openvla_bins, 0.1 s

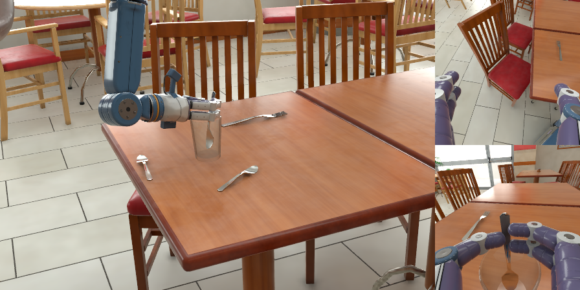R -7 -90 1321, 81 -7 58, 57 28 -77, 3, tips 0 -11 129, 12 9 130, -12 9 130. L -476 -418 1548, 70 43 58, 48 32 -82, 126, tips 0 75 145, 12 -74 147, -12 -74 147. Camera 1289, -5 -92 -38

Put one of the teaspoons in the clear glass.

128 128 128 128 128 128 0 128 125 130 128 131 130 128 131 130 128 128 128 128 128 128 255 128 128 128 128 128 128 128 128 128
